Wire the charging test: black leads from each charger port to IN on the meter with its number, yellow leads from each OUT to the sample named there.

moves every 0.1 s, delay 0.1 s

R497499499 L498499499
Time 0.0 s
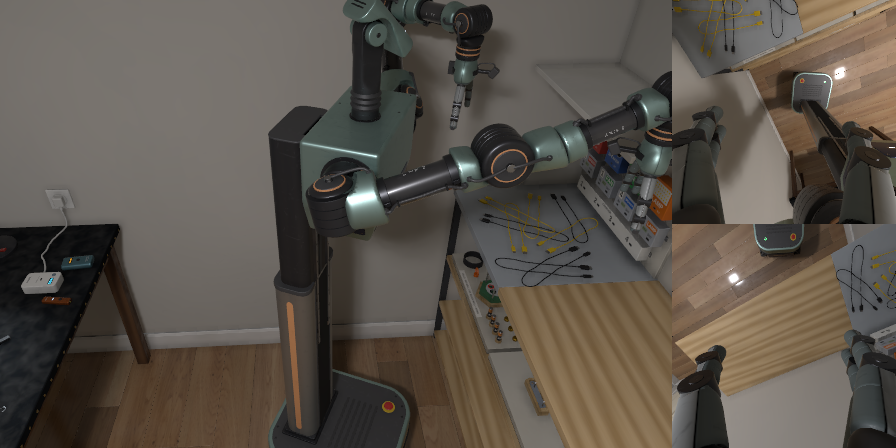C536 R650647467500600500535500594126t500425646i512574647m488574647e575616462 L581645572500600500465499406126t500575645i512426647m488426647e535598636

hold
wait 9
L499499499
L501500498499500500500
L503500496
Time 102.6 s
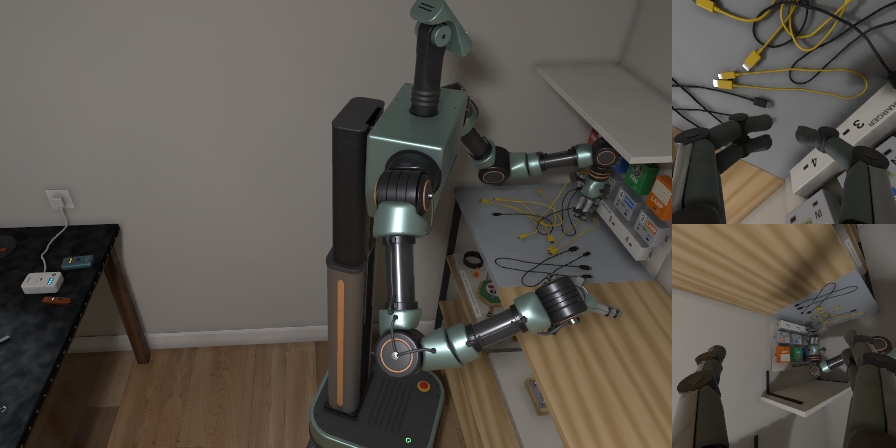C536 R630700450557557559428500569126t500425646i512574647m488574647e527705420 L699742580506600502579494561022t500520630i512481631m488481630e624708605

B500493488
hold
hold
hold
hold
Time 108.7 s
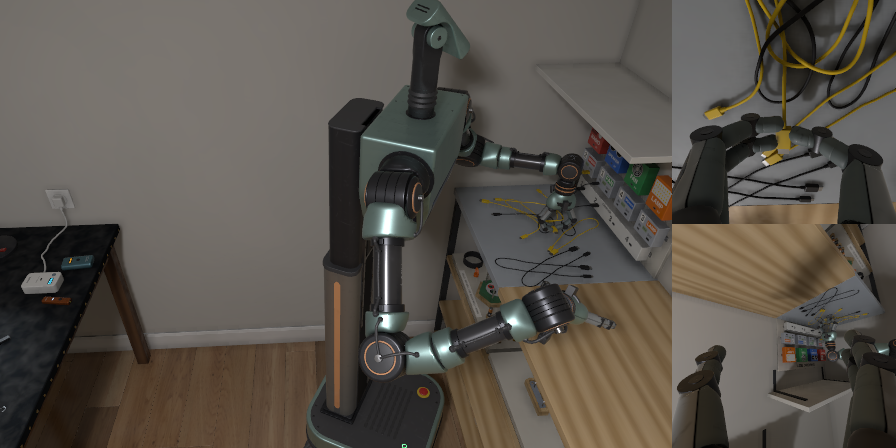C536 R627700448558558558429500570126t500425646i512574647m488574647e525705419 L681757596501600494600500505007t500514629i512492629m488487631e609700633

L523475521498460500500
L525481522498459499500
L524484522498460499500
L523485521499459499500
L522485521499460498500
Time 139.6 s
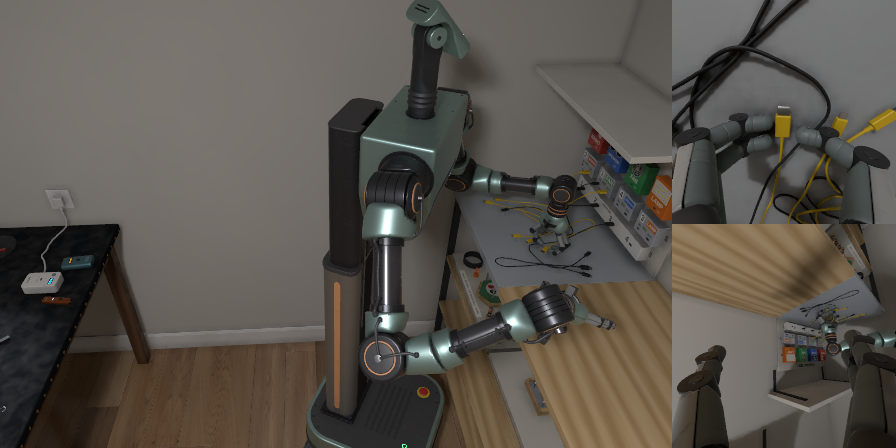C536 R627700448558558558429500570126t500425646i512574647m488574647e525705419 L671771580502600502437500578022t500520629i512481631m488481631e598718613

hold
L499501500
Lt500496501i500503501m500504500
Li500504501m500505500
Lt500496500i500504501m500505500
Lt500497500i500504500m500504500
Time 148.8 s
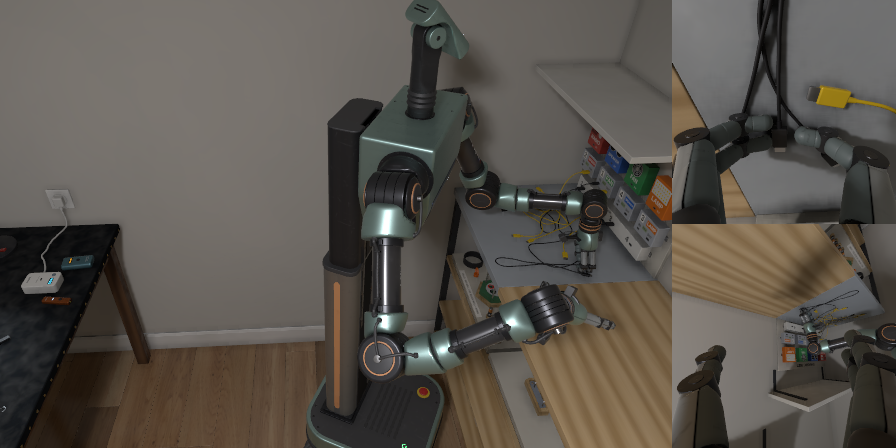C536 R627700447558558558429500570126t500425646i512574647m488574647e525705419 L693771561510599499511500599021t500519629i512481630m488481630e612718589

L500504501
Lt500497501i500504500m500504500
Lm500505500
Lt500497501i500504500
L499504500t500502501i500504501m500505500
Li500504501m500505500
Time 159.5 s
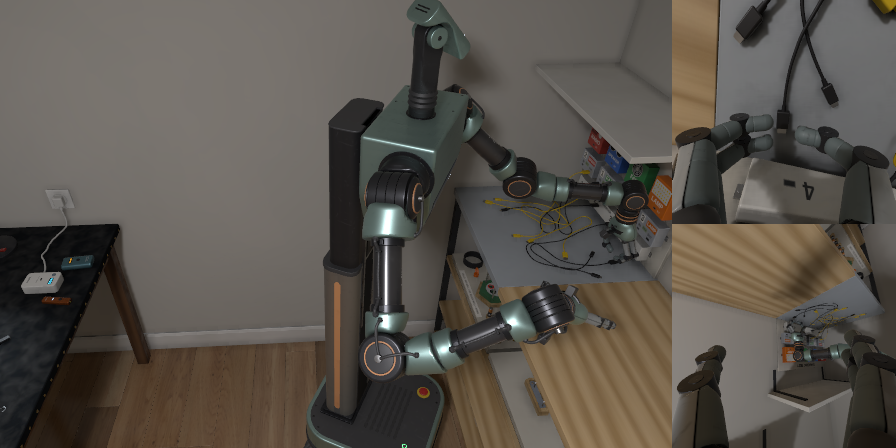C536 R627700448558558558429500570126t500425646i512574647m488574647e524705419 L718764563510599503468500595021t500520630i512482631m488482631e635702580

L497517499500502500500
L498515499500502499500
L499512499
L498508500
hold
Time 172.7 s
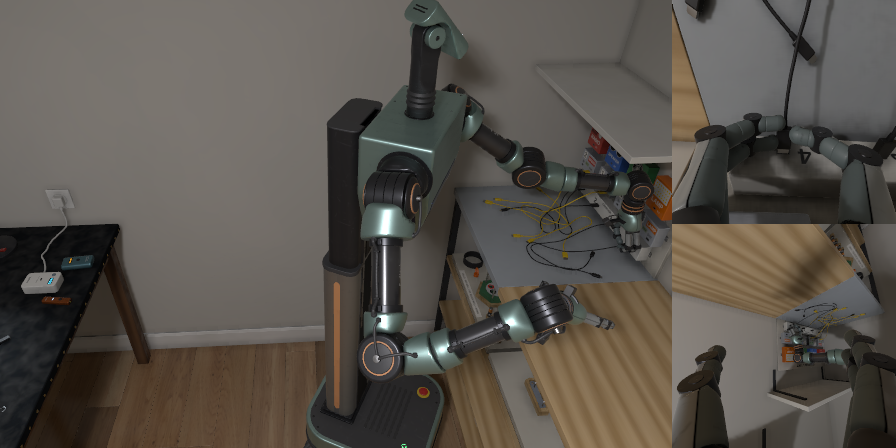C536 R627700447558557558429500570126t500425646i512574647m488574647e525705419 L726760570512599501492500600007t500514630i512493631m488487630e641694582

hold
hold
L507498501
L508497502
L509496502
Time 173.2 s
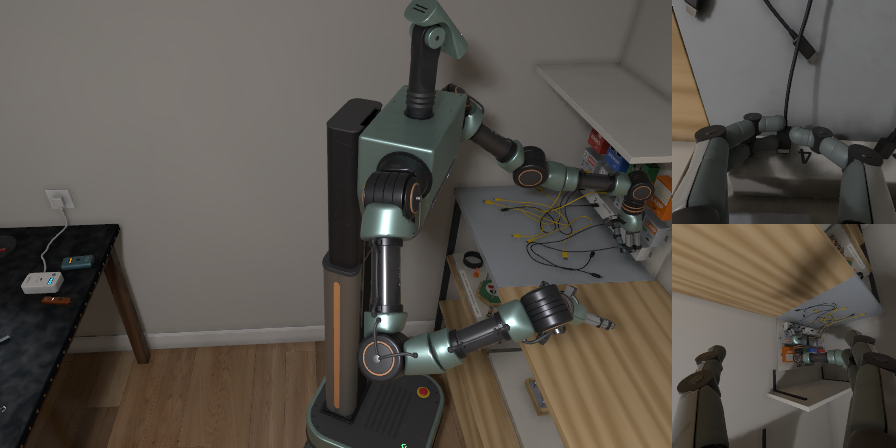C536 R627700447558557558429500570126t500425646i512574647m488574647e525705419 L726761570512599501492500600007t500514630i512493631m488487630e642693582

hold
hold
L508496502
hold
hold
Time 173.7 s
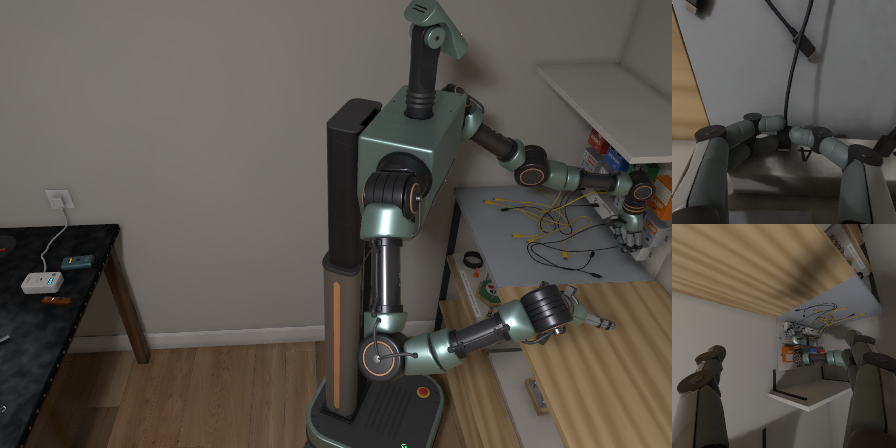C536 R627700447558557558429500570126t500425646i512574647m488574647e525705419 L727760570512599501492500600007t500514629i512493631m488487631e642692582

hold
L507497501
L508497502
L509496502
hold
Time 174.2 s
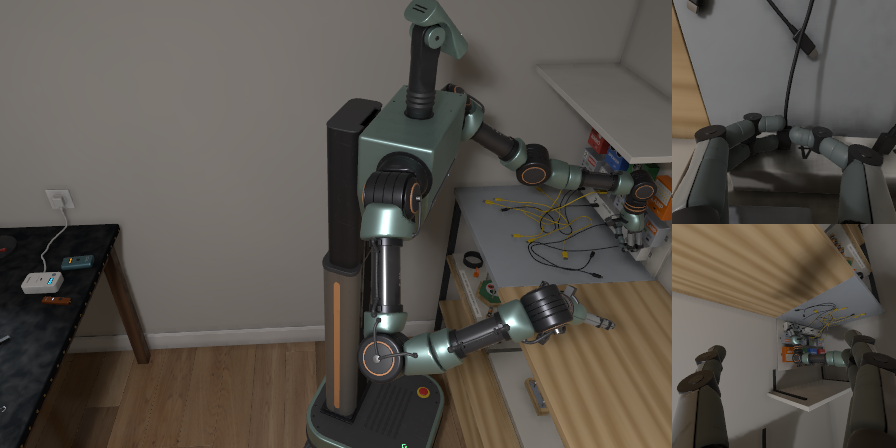C536 R627700447558557558429500570126t500425646i512574647m488574647e525705419 L727760570511599501492500600007t500514629i512493631m488487631e643691581

L509496502
hold
hold
L506496501
L503496501m500518490
L502497501t500485490i500511492m500512492
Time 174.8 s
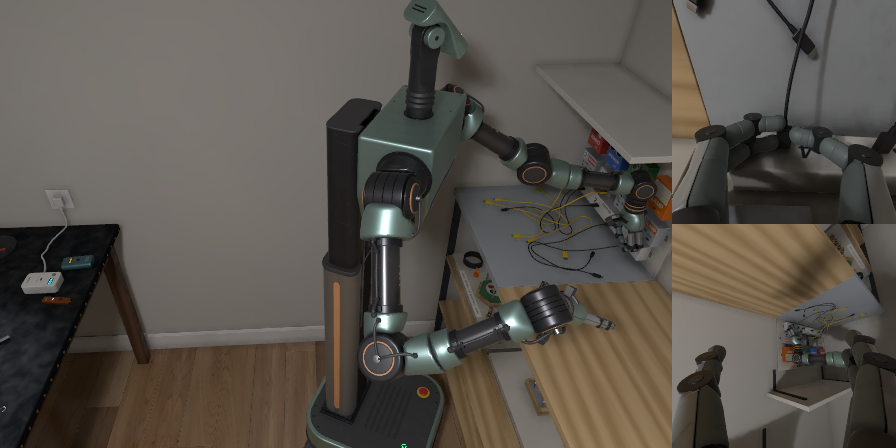C536 R627700447558557558429500570126t500425646i512574647m488574647e525705420 L727760570512599501492500600007t500514630i512493631m488487631e643692582

Lt500497497i500498497m500502497
Lt500505501i500489500m500495500
Lt500507501i500487500m500494500
Lt500507501i500487501m500494500
Lt500503500i500491501m500497500
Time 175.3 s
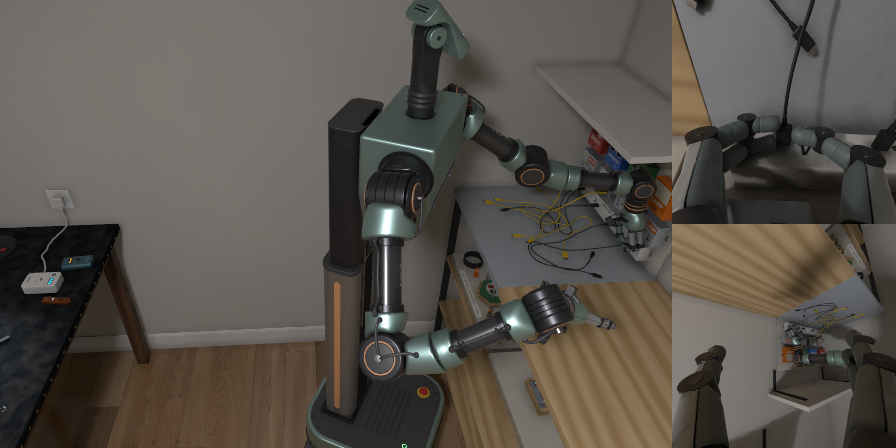C536 R627700448558558558429500570126t500425646i512574647m488574647e525705419 L728759571513599501492500600018t500519630i512484630m488483631e642692582

Li500498500m500497500
L498497500t500499500i500502501m500498501
L490493500i500503500
L481488499500498500500
L470485498500490500500i500501500
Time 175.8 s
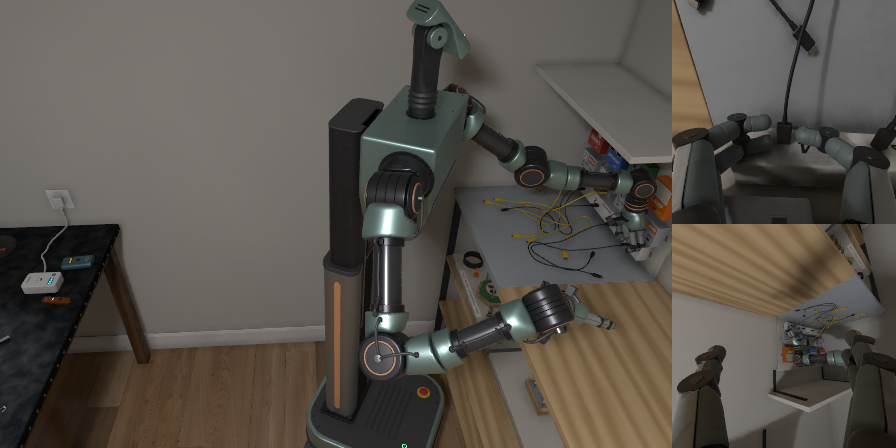C536 R628700448558558558429500570126t500425646i512574647m488574647e524705419 L726758570513599501492500600022t500520630i512481631m488481631e639697584

L464485497499481501500m500501500
L463491495499471501500
L467497494499465501500
L470505493499462502500
L473511493499463502500
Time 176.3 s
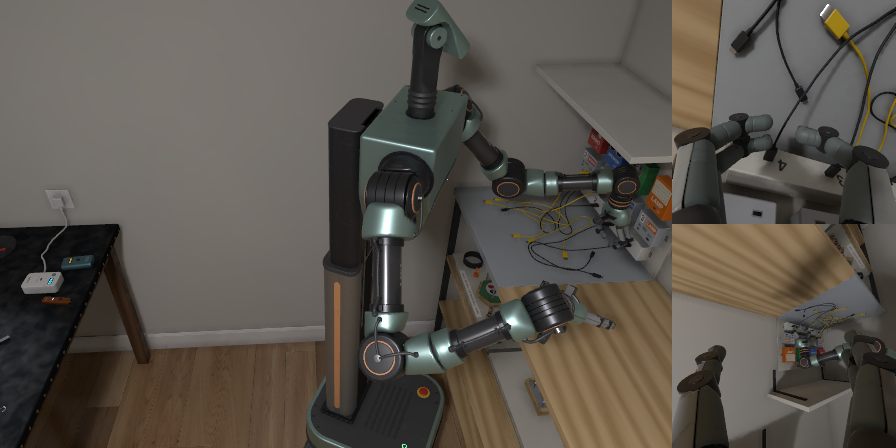C536 R627700448558558558429500570126t500425646i512574647m488574647e524705419 L708754568510599506444501583021t500520630i512481631m488482631e627709588

L479519495499469501500
L486523497500477501500
L492522499500487501500
L496518500
L499511501
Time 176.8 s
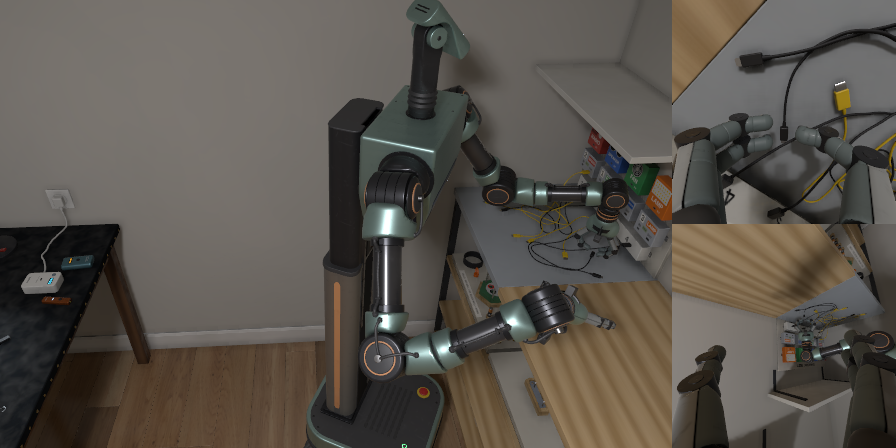C536 R627700448558558558429500570126t500425646i512574647m488574647e524705419 L701764566506599509419500558021t500520630i512481631m488482631e622712586

hold
hold
hold
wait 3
L499503499500499499500
L498508498
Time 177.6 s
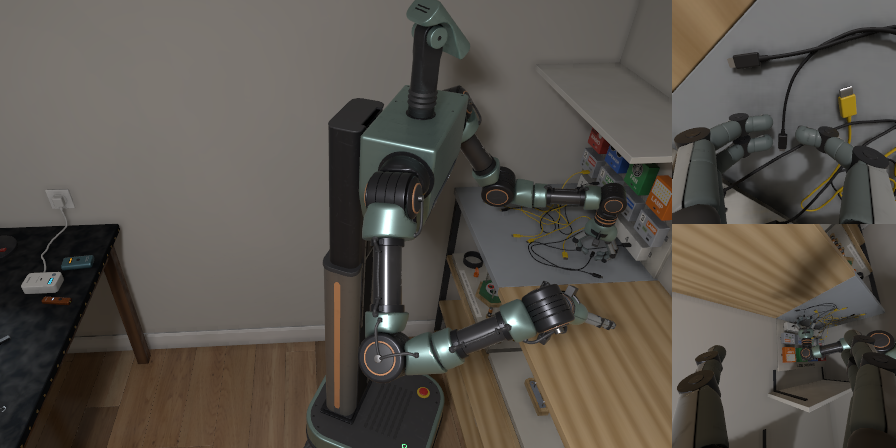C536 R627700448558558558429500570126t500425646i512574647m488574647e524705419 L702766566506599509419500559021t500520630i512481631m488482631e622713585

L498511499500499500500
L500510501
L503507505
L504504508
L506501511
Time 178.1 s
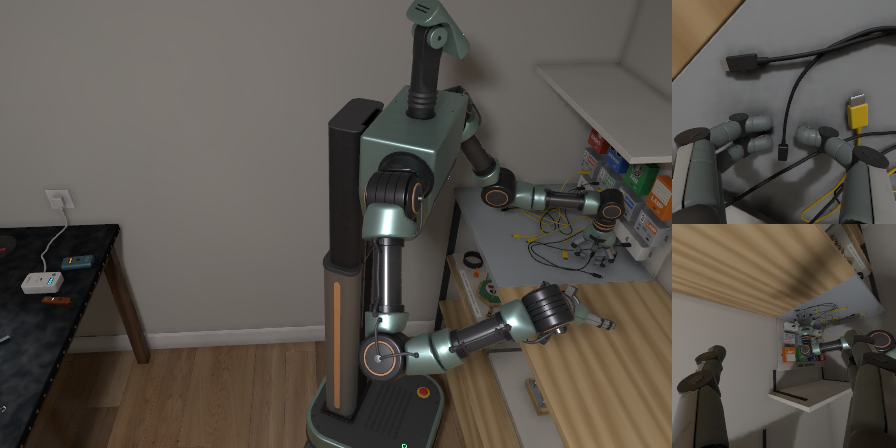C536 R627700447558558558429500570126t500425646i512574647m488574647e524705419 L702771566506599509418500557021t500520630i512481631m488482631e623712585

L506500511
L506499510
L505500508
L503501505
L501502503
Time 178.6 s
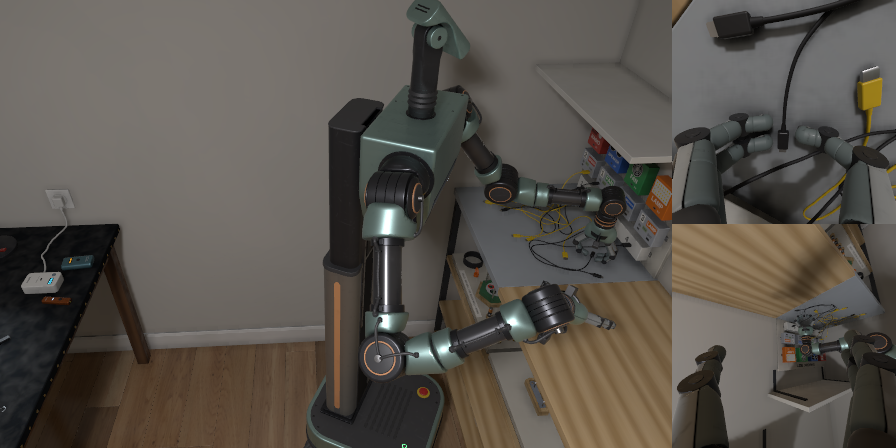C536 R627700448558558558429500570126t500425646i512574647m488574647e524705419 L705771571506599509418500558021t500520630i512482630m488482631e625710587

L500502502
L499502502
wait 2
L499503502i500499502
Lt500496500i500503501m500504500
Li500504501m500505500
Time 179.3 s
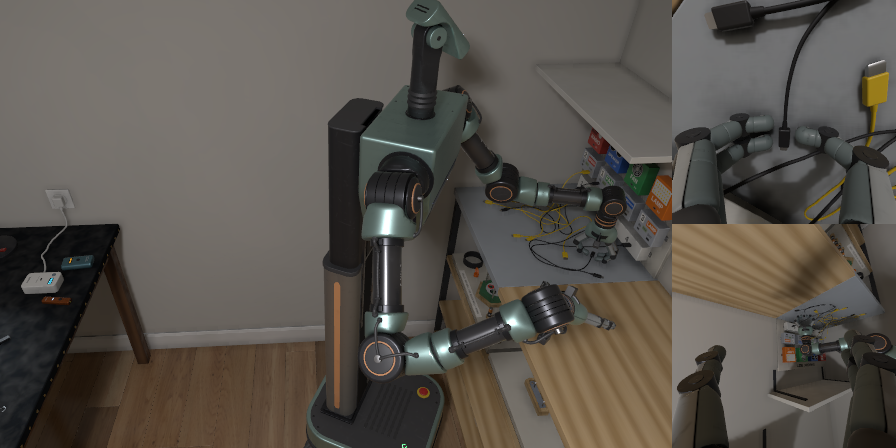C536 R627700447558558558429500570126t500425646i512574647m488574647e524705419 L706772571506599508418500558020t500519629i512483629m488482631e625710587

Lt500496500m500505500
L498503501t500497500i500504501m500505500
L498503501t500497501m500505500
Li500503502m500505500
Lt500502501i500503502m500500499
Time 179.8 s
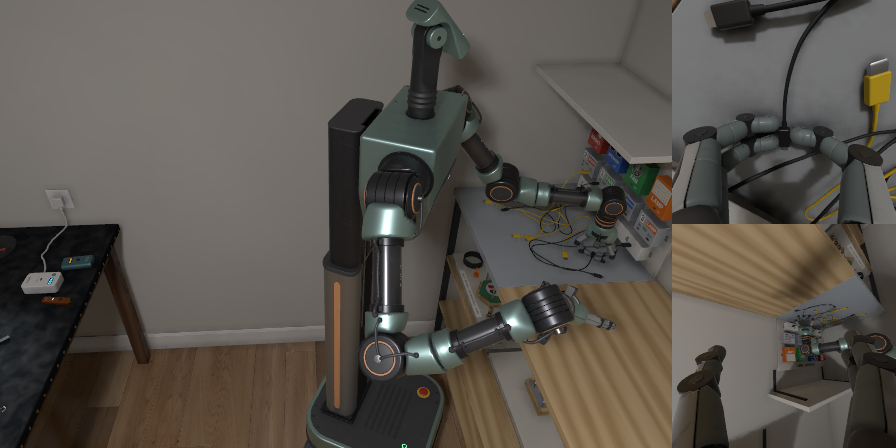C536 R627700447558558558429500570126t500425646i512574647m488574647e525705419 L706772571506599508418500557008t500514629i512488629m488489631e625710587

Li500504501m500499499
Lt500502500i500504501
Li500504501
Lt500496499i500501500m500503499
Lt500488494i500506497m500509496
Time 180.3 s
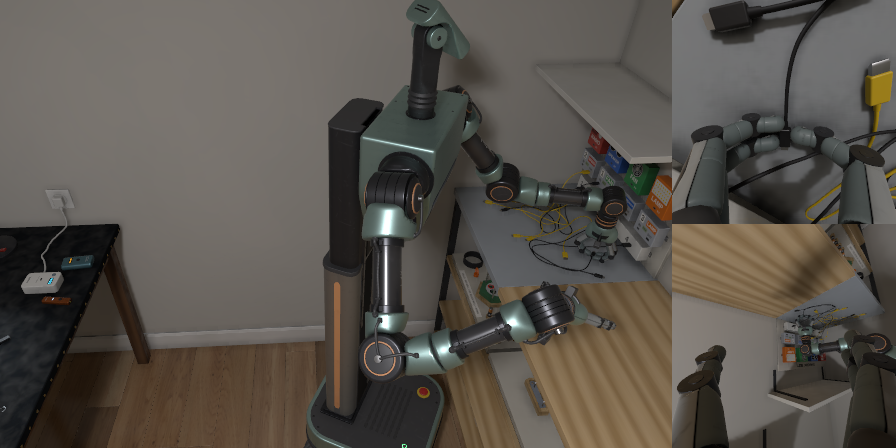C536 R627700447558558558429500570126t500425646i512574647m488574647e524705419 L706772571507599508418501557008t500515629i512493629m488488630e625710587

Lt500482489i500511493m500515492
Lt500481487i500514492m500516491
hold
Lm500517490
Lt500481486i500515491
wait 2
L496500499500502501500
L494497496500505501500
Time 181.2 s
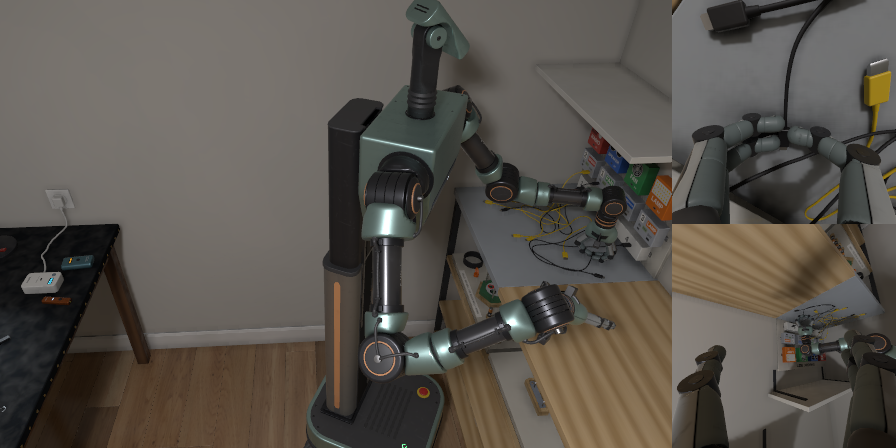C536 R627700447558558558429500570126t500425646i512574647m488574647e525705419 L706772571506599508419500558004t500512629i512493630m488489630e625710587

L490494490500506500500
L488491486500506499500t500482487i500515491m500517490
L486487484500505500500t500485490i500512493m500514492
L488484485500505500500i500512494m500514493
L492479490
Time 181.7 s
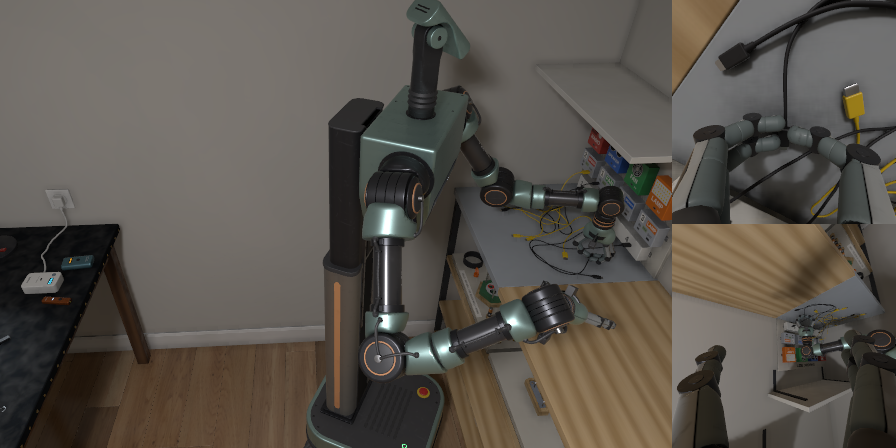C536 R627700448558558558429500570126t500425646i512574647m488574647e524705419 L701767564507599508425500566004t500512629i512493630m488489631e621713585

L498475497500503500500t500485490
L505466503500509500500
L510461506500518500500
L515460508501527500500
L520463510501533499500
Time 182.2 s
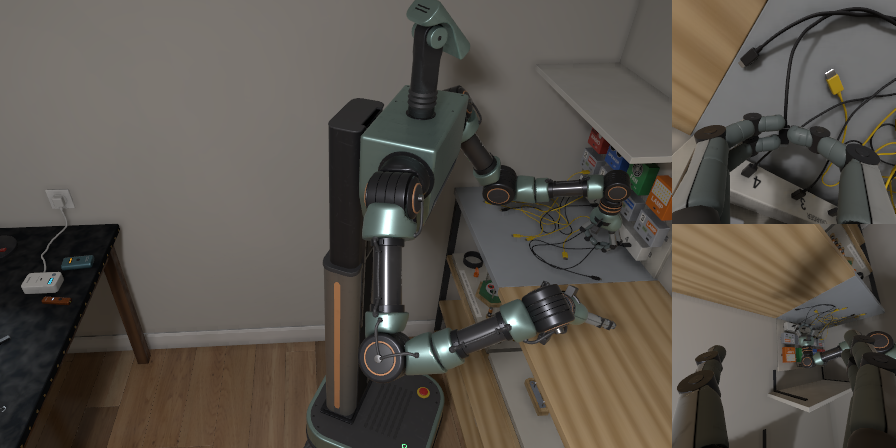C536 R627700448558558558429500570126t500425646i512574647m488574647e524705419 L704750565509599506443500582004t500512630i512493632m488489631e625710587

L525470511501535499500t500484489i500514491m500515491
L530476512500534499500t500482487i500515489m500517489
L533487510500527499500t500484489i500514490m500515491
L532499507500518499500
L525506504
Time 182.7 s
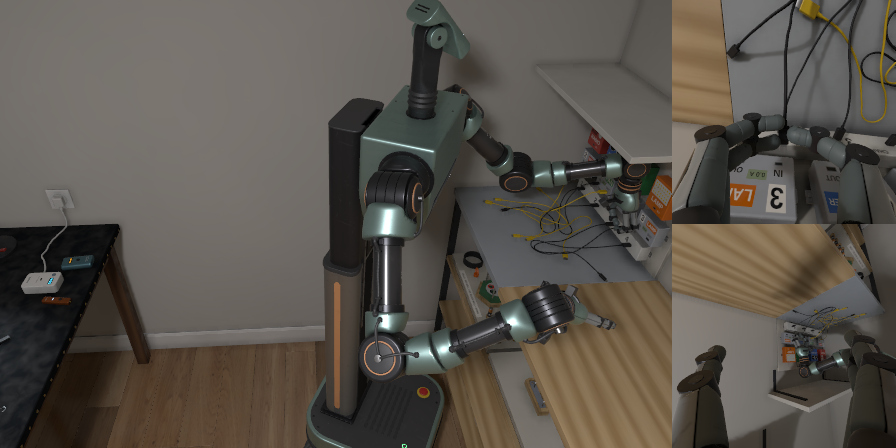C536 R628700448558558558429500570126t500425646i512574647m488574647e524705419 L719741570513599501491501600004t500512630i512492632m488489632e636700588

L517507502t500482487i500515489m500517489
L507505501t500480486i500517488m500518489
Lt500483489i500514490m500516491
Lt500485490i500513491m500515491
L498499500500501500500
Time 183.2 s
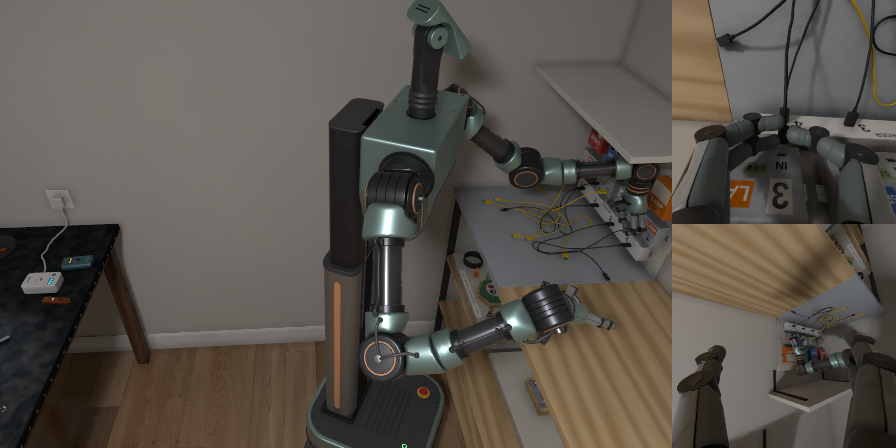C536 R627700448558558558429500570126t500425646i512574647m488574647e524705419 L724743570513599500493500600004t500512630i512492632m488489632e639697586

L499499500
hold
hold
hold
L500497500501496496500
L502495500501494492500
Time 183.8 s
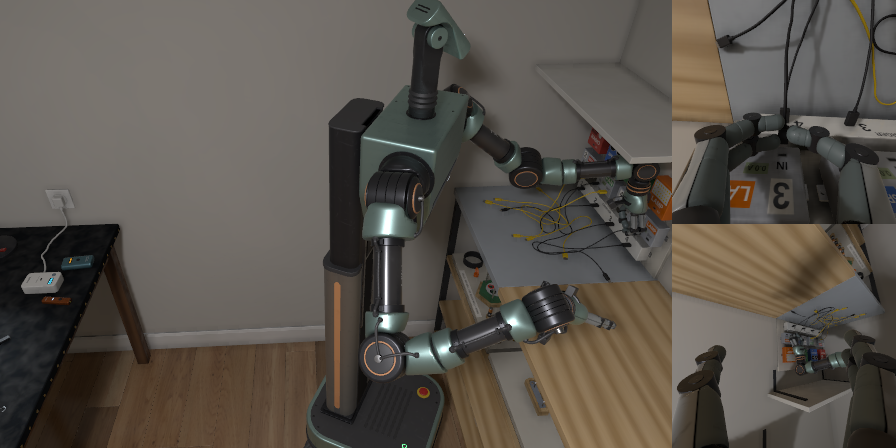C536 R628700448558558558429500570126t500425646i512574647m488574647e524705419 L724743570513599501493500600004t500512630i512492632m488489632e639697586

L503496500500495493500
L504498501
L503499501
L503499500
L504499500t500483488i500515489m500517490
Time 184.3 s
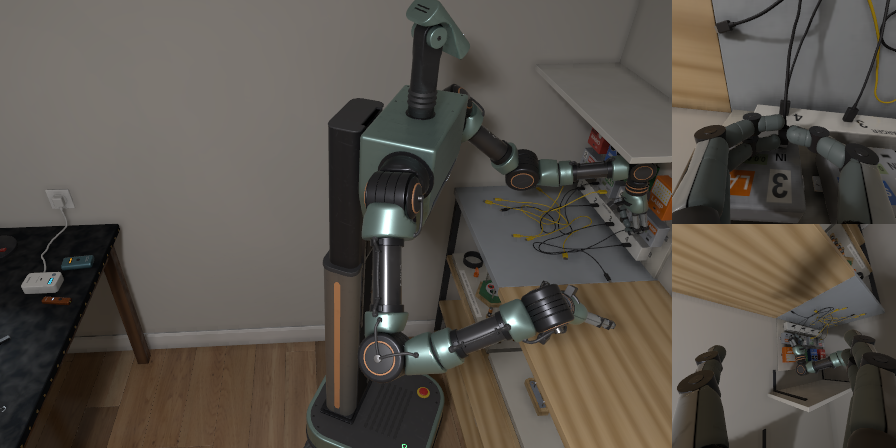C536 R627700448558558558429500570126t500425646i512574647m488574647e524705419 L726742570520598502487500599004t500512630i512492632m488489632e638698587

L506499501t500481486i500517488m500518489
L507499501t500479484i500518486m500520487
hold
L508499501
L509499501
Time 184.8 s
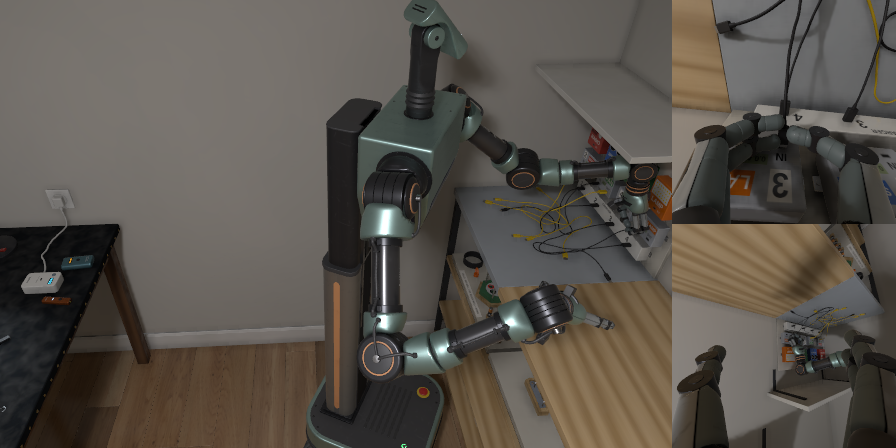C536 R627700447558557558429500570126t500425646i512574647m488574647e525705419 L726742570520598502487500599004t500512630i512492632m488489632e638697586

Li500515490m500521486
L501499501t500488492i500509496m500512492
Lt500489494m500510495
Lt500489493m500510494
Lt500488492i500510495m500512493
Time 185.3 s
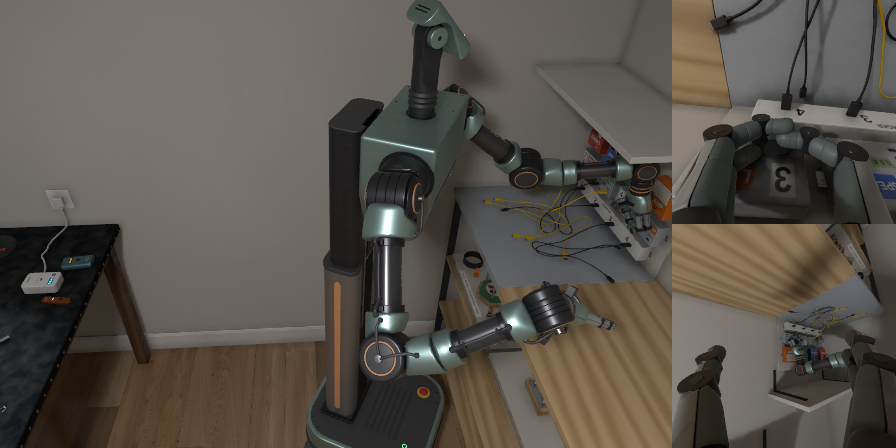C536 R627700448558558558429500570126t500425646i512574647m488574647e524705419 L728742570521598502488500599000t500502625i512501626m488499628e639696586

Lt500490493i500508496m500511493
Lt500491494i500507497m500510494
Lt500495497i500503499m500506497
Lt500498499i500500501m500503498
R499499501 Lt500501500i500498501m500501499
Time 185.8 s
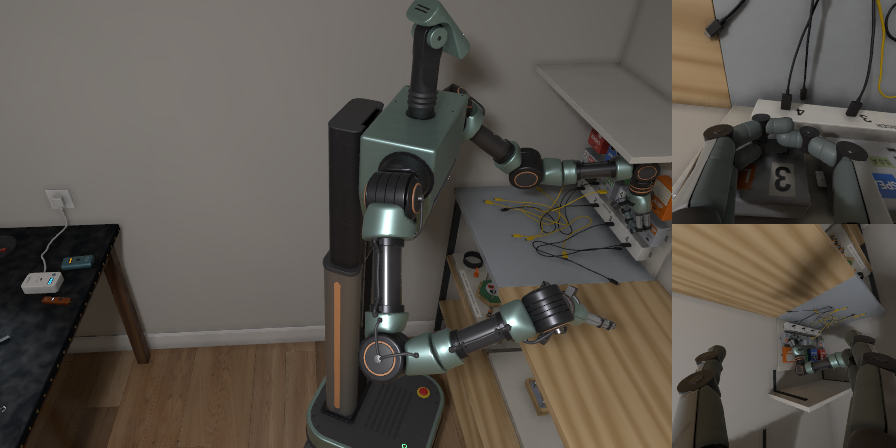C536 R627700448558558558429500570126t500425646i512574647m488574647e524705419 L728742570521598502488500599000t500502627i512500627m488499629e639696586

Lt500502501i500497502m500499500
Lt500503501i500496502m500498500
Lt500503501m500498500
hold
hold
